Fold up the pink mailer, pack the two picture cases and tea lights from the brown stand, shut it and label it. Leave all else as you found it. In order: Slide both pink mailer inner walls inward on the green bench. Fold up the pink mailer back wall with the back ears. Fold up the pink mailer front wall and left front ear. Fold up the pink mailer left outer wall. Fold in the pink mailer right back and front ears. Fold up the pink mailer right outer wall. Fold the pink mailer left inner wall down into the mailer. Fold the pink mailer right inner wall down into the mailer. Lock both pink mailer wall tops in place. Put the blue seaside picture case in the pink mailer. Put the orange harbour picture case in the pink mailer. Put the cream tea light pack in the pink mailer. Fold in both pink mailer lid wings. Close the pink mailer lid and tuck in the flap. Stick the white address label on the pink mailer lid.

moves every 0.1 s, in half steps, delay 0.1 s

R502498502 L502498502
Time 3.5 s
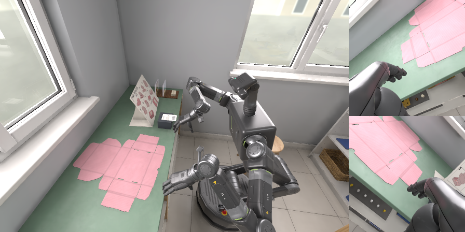C538 R523683451500600500400500502096t515488623i521606624m504606625r487607622l472604602e542635530 L512675347500600500600500498096t515512623i521394624m504394625r488393622l472396602e584671303

R502492502 L502492502
R504480502500500502500e506490500 L504478502500500502500e504482500
R504464502e512478501 L506462502e510464501
R506450502e518464499 L506448500e510452503
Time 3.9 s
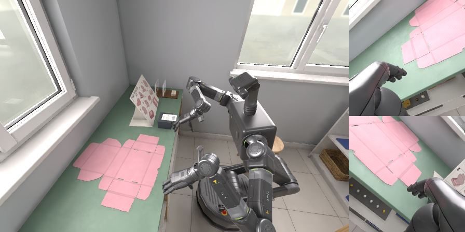C538 R523680451500600500400500502096t515488623i521606624m504606625r487607622l472604602e542634530 L512672347500600500600500498096t515512623i521394624m504394625r488393622l472396602e584669303

R504446502e518458499 L504444500e502452506
R500448500e518458499 L502446502e499454508
R500452502e518458499 L500450502e504456506
R502454502e518458501 L500456502e508456507
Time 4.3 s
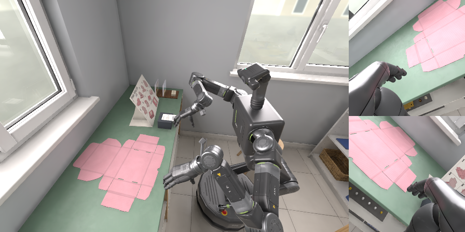C538 R523669451499600500400499502096t515488623i521606624m504606625r487607622l472604602e546626530 L513660347499600500600501498096t515512623i521394624m504394625r488393622l472396602e585659304

R502454502e516456501 L502454502e508456505
R502456502e516456499 L502454502e506456504
R502458502e514460499 L500456502e506458504
R502460502e514460499 L500458502e506460506
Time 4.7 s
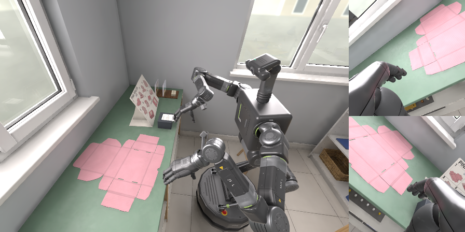C538 R523659451500600500400500502096t515488623i521606624m504606625r487607622l472604602e550616530 L512651347499600500600501499096t515512623i521394624m504394625r488393622l472396602e586649306

R500458502e514458499 L502458502e506458506
R500456502e512458499 L502456502e506456504
R502460502e510462499 L502460504e504460504
R502470502e508470499 L500468502e506466504
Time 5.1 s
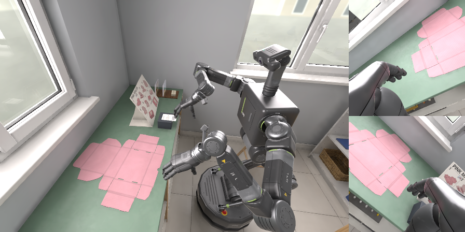C538 R523652451499600500400499502096t515488623i521606624m504606625r487607622l472604602e553607530 L512644347500600500600500498096t515512623i521394624m504394625r488393622l472396602e587640307

R500482502e506480498 L500482502e508474505
R500494502500500498500 L500494502500500498500
hold
hold
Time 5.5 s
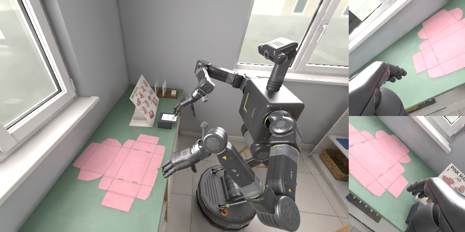C538 R523648451501600501400501502096t515488623i521606624m504606625r487607622l472604602e554603530 L512640347501600500600499498096t515512623i521394624m504394625r488393622l472396602e588635308

hold
hold
B501502499
B504510497
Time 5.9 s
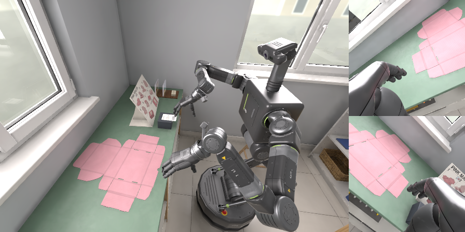C538 R523648451501600501400501502096t515488623i521606624m504606625r487607622l472604602e554603529 L512640347501600500600499498096t515512623i521394624m504394625r488393622l472396602e588635308

B508522494
B513535490
B517544487
B520551486
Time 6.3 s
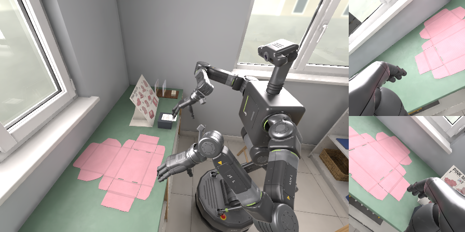C538 R519648443500600500400500504096t515488623i521606624m504606625r487607622l472604602e552603522 L506639340500600500600500496096t515512623i521394624m504394625r488393622l472396602e583635300

L498500498500500500500 B521554485
B521554484
B520551485
B518546487
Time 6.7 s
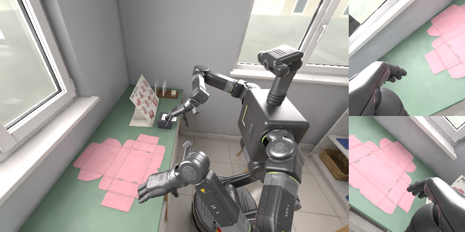C538 R509648424501600501400501509096t515488623i521606624m504606625r487607622l472604602e547603503 L491640321500600500600500492096t515512623i521394624m504394625r488393622l472396602e567635280

B514537489
B510527492
B506515495
R506498508498500502500
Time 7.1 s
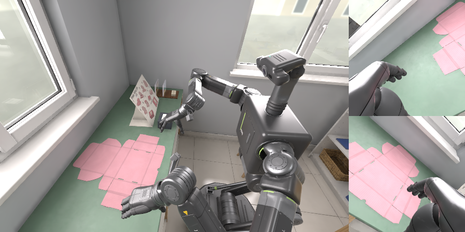C538 R503648413501600501401501512096t515488623i521606624m504606625r487607622l472604602e543603490 L482640311501600500599500489096t515512623i521394624m504394625r488393622l472396602e555635265

R504498506
hold
hold
hold
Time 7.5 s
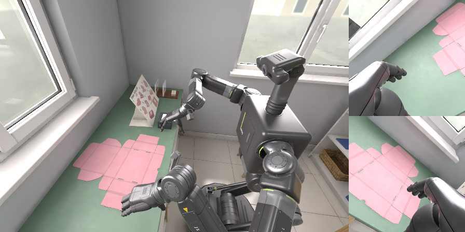C538 R503648414500600500401500512096t515488623i521606624m504606625r487607622l472604602e543603489 L482640312500600500599500488096t515512623i521394624m504394625r488393622l472396602e553635264

hold
hold
hold
hold
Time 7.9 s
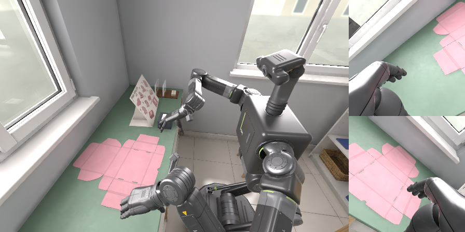C538 R503648413500600500401500512096t515488623i521606624m504606625r487607622l472604602e542603488 L482640311500600500599500488096t515512623i521394624m504394625r488393622l472396602e554635264

R504500498498500500500 L502498502
R504504490492502496500
R508508480484504492500 L502498500
R511510470476506489500
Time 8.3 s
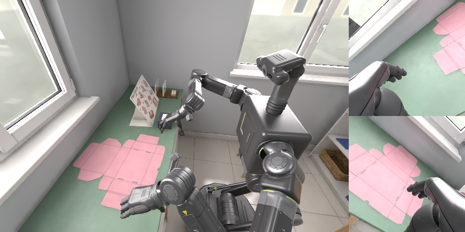C538 R503649411502600496401502513096t515488623i521606624m504606625r487607622l472604602e542604488 L482640311500600500599500488096t515512623i521394624m504394625r488393622l472396602e554635264

R515512460466508485500e500520502
R519514448456512479500e500526502
R523512437447516473500e500534502
R524506429441520467500e500544500
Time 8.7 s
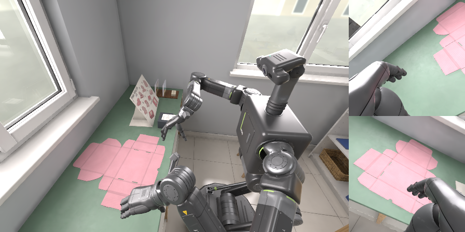C538 R507652400514594469403519517096t515488623i521606624m504606625r487607622l472604602e542609488 L482640311500600500599500488096t515512623i521394624m504394625r488393622l472396602e554635264

R524496423433526460500e502550500
R524484421427532452500e506556502
R518470424421536444500e508558500
R508454428416542436500e512564502
